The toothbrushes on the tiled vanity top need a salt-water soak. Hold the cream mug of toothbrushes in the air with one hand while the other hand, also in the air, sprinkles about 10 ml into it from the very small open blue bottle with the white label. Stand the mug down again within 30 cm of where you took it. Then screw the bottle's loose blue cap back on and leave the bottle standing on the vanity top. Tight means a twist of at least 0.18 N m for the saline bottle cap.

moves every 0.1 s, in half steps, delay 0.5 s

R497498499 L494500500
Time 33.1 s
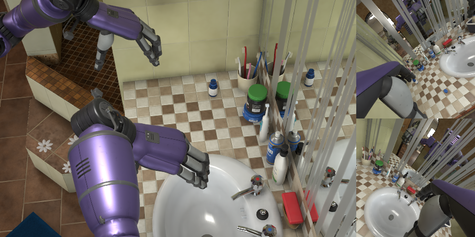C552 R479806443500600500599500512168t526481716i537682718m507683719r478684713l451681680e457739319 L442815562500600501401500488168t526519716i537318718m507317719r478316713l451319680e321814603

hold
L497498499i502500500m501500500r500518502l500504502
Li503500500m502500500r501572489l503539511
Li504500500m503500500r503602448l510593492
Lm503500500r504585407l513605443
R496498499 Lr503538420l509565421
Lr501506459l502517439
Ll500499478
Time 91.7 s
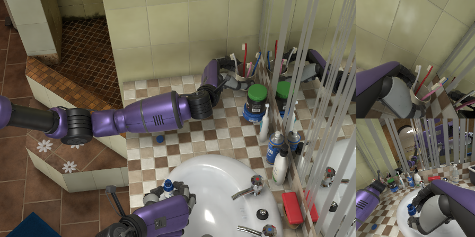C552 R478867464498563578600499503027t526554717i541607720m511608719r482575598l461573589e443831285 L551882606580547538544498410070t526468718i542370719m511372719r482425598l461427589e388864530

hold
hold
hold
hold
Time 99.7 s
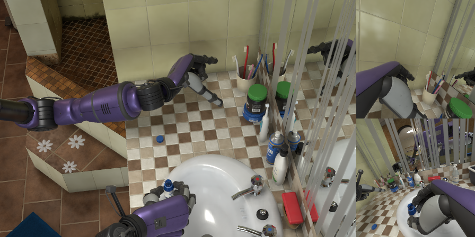C552 R478867463498563578600499503027t527554717i541607719m511608719r482575598l461573589e443831285 L522868587577561517507518402118t526518716i527321719m511425636r483430615l463431604e351873551

Rt501522494i499490497m499488495 L484500491504508505500t500482502i499511500
Rt501523494i499489497m499487495 L474500486506516511500t500483501i499510500
L469500477509524514500t500489500i500507499
Ri498489497 L464498474510528516500t500489500i500508499
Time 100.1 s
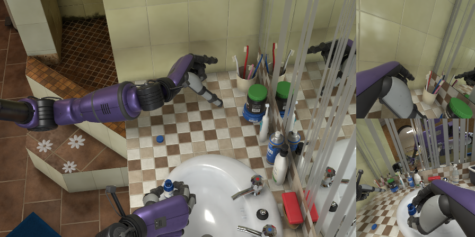C552 R478867463498563578600499503027t527554717i541607719m511608719r482575598l461573589e443831285 L522868587577561517507518402119t526519716i527323719m511424630r483430615l463431604e351873551

L463498473510530516500t500487500i500510500
L463498473510532516500t500488500i500511500e465458559
R496500501 L462502471508532518500t500490500i500512500e468452562
R492500509500502500500 L462500471508530518500t500490500i500511500e475448557
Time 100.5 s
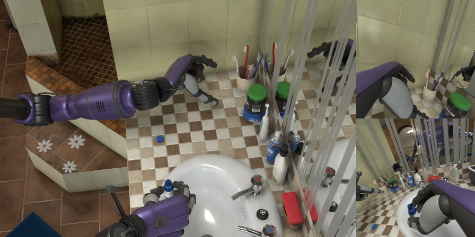C552 R478867463498563578600499503027t526555717i542607719m511608719r482575598l461573589e443831284 L518869584575565513498522403095t526501718i526335720m511424630r483430615l463431604e347871555

R486500522 L464500470508530518500t500491500i500511500
R478502541499504498500 L464500470510532518500t500491500i500512500
R473506556e503516569 L462502471508532518500t500491500i500512500
R466506567499506498500e502516580 L463502473508530516500t500491500i500512494
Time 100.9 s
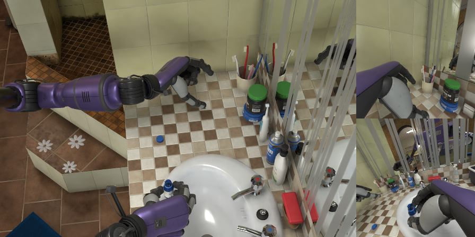C552 R478867464498563578600499504027t526554717i542607719m511608719r482575598l461573589e443831284 L510869578569572503474529408075t526487718i526347720m511424630r483430615l463431604e335864567

R467506569500506500500e497518584 L464502470508530516500t500491495i501513485
R463506570500506500500e491520584 L462504471508530518500t500491489i502512480
R465508569499506498500e488518582 L462502469508532518500t501492486i503510485
R465508569499506498500e486518581 L464502470508532518500t500498494i501503493
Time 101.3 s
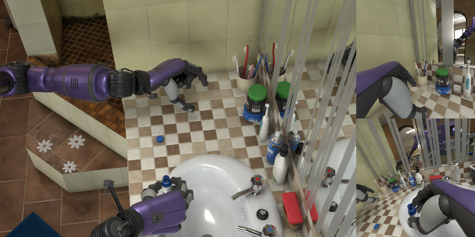C552 R475868470499563578600499502027t526554717i542607719m511608719r482575598l461573589e443834290 L502870570559581496451532419056t526475718i526363720m511424630r483430615l463431604e326852580

R466512567500506500500e482518578 L464506470508530518500t500500499i501503499
R468516566e479516575 L466504469508530516500t501497497
R467520564499504498500e476516572 L464504468508530516500t502494489i500502500
R465520565499506498500e473516570 L464504468508530516500t502494491
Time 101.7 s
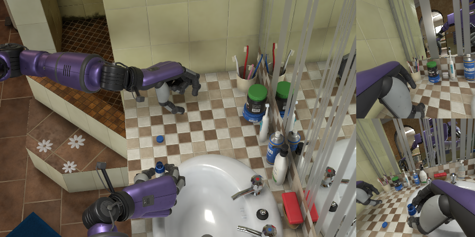C552 R469870485502563577600499498027t526554717i542607719m511608719r482575598l461573589e443838307 L494872564547588491431530434034t527462710i528381701m511424630r483430615l463431604e320839591

R466522562e473516569 L462506471508530516500t501496495
R471526552502504499500e473516556 L464506470508530516500t500498499
R478530541502504499500e474514543 L464506468508530516500t500498499
R484530527e480514528 L465504466508530516500t500497500
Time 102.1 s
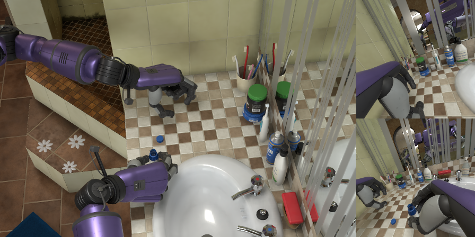C552 R463873500505564577600499495027t526554717i542607719m511608719r482575598l461573589e439841325 L486874556533594490415525454028t528459704i529384698m511424630r483430615l463431604e318823599

R488534515500502500500e486512513 L465506466508530516500t500500501i500502499m500500499
R495536504 L465510466508528516500t500499500i500501500m499500500
R498534501 L468514469507526514500i500499500
R497526497 L475530477506520511500i500499500
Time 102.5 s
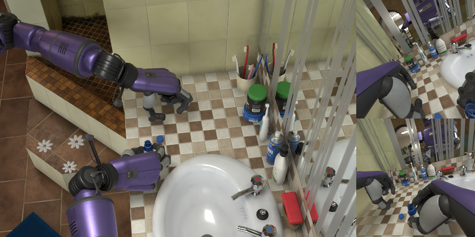C552 R457879513507564577600499491027t526554717i542607719m511608719r482575598l461573589e433845340 L478877550518598492404516476023t529454696i529385698m511424630r483430615l463431604e319812604

R497518497 L485546486503512508500
R497512499 L491556492
R498508501 L496550499
L496534501
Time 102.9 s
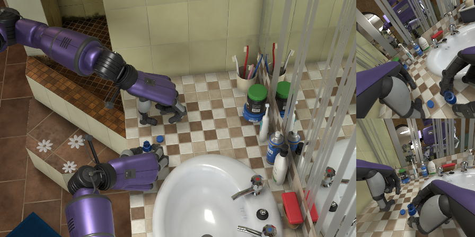C552 R456887516509564576599498490027t526554717i542607719m511608719r482575598l461573589e429848345 L470879543505600498400505498021t529452696i529385698m511424629r483430615l463431604e322808605

L496518499
L498506501
hold
hold
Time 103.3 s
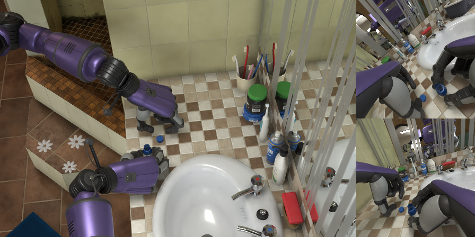C552 R456891516509564577599499490027t526554717i542607719m511608719r482575598l461573589e427850344 L467889540500600500400500506021t529452696i529385698m510424630r483430615l463431604e324812603

hold
L496508501
L496518501
L496526501
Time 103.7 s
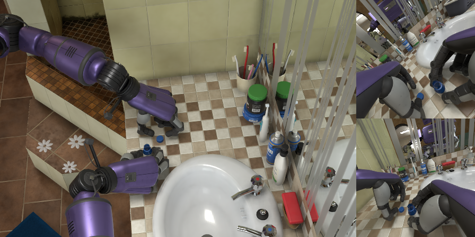C552 R456891516509564577599499490027t526554717i542607719m511608719r482575598l461573589e427850344 L467893540500600500400500506021t529452696i529385698m510424630r483430615l463431604e324814603

L496526501
L496518501502500499500
L496510501
hold
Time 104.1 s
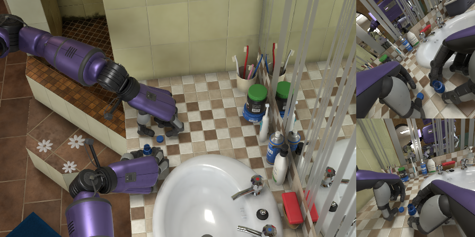C552 R456891516509564577599499490027t526554717i542607719m511608719r482575598l461573589e427850344 L467894540500600500400500506021t529452696i529385698m510424630r483430615l463431604e324814603

hold
hold
Lt500494500i500504500
hold
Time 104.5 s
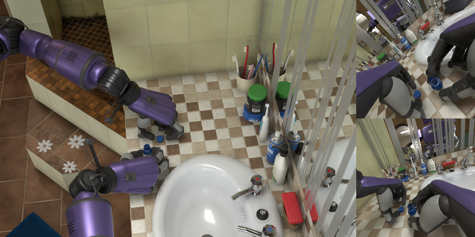C552 R456891516509564577599499490027t526554717i542607719m511608719r482575598l461573589e427850344 L467899540500600500400500506021t529452696i529385698m510424630r483430615l463431604e323817602

Li500505500
Lt500497500i500505500
Li500505500
Li501505500m500499501
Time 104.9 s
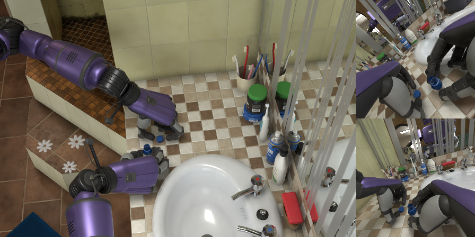C552 R456891516509564577599499490027t526554717i542607719m511608719r482575598l461573589e427850344 L467900540500600500400500506021t529452696i529385698m510424630r483430615l463431604e323817602

Lt501498500i501506500
Lt500497500i500506500
L498500501i500506500
L498502501t500500499i500502498m500500499r500500499
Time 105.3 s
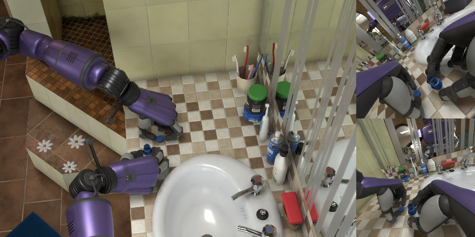C552 R456891516509564577599499490027t526554717i542607719m511608719r482575598l461573589e427850344 L467900540500600500400500506012t529445696i530389698m510425629r483430615l463431604e323817602

L496504501t501498498i501503497m500500495r500500495l500500496
L496504501m500501494l501500495
Lt500496499i500504499m500500494r500500495l501499496
L498502501t500496500m500500494r500499495l501499496
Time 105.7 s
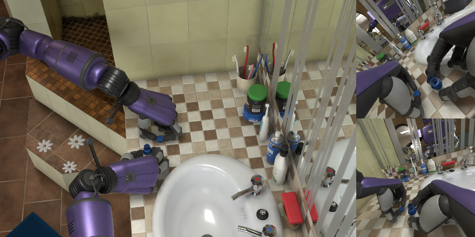C552 R456891516509564577599499490027t526554717i542607719m511608719r482575598l461573589e427850344 L467900540500600500400500506009t529444696i530394699m511424630r483430615l463431604e323817602

Lm500500494r500499495l501499496
L496504501t501497500m500500495r500499495l500499496
Lm500500495r499499495l500499496
Lm500499496l500499496
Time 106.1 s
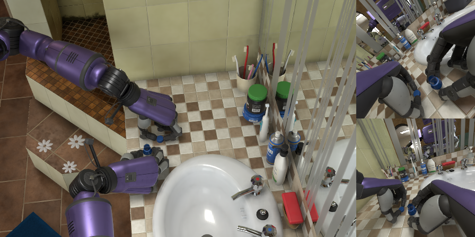C552 R456891516509564577599499490027t526554717i542607719m511608719r482575598l461573589e427850344 L467900540500600500400500506008t529444695i531395697m511424625r483430611l463431600e323817602

L496502499m500498497r499498497l500499497
hold
L496504501m500499499r500497498
hold
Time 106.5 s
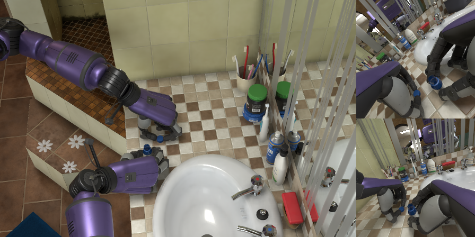C552 R456891516509564577599499490027t526554717i542607719m511608719r482575598l461573589e427850344 L467900540500600500400500506008t529444695i530395698m511424617r483429605l463429595e323817602

hold
hold
hold
hold
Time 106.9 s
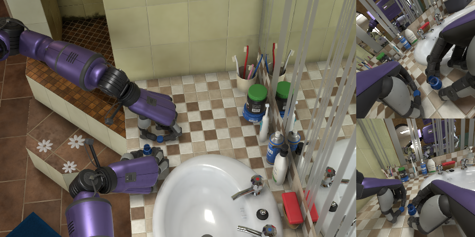C552 R456891516509564577599499490027t526554717i542607719m511608719r482575598l461573589e427850344 L467900540500600500400500506009t529444695i530395698m511422614r482427601l462428592e323817602

hold
hold
L497496499
L498492501
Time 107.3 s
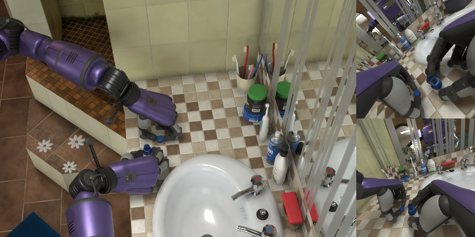C552 R456891516509564577599499490027t526554717i542607719m511608719r482575598l461573589e427850344 L467900540500600500400500506009t529444695i530395698m511422613r483426600l462428591e323817602

L496478501500506500500
L496462501500512500500
L498446501499520498500
L497440497500526500500
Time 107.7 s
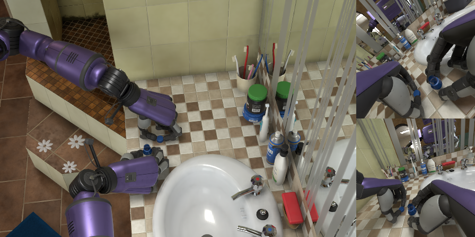C552 R456891516509564577599499490027t526554717i542607719m511608719r482575598l461573589e427850344 L467900540500600500400500506009t529444695i530395698m511422613r483426600l462428591e323817602

L494444494498530501500
L494450487498532501500
Rt502524493m500487494 L490456484498534501500t500496498
L490458482498534501500
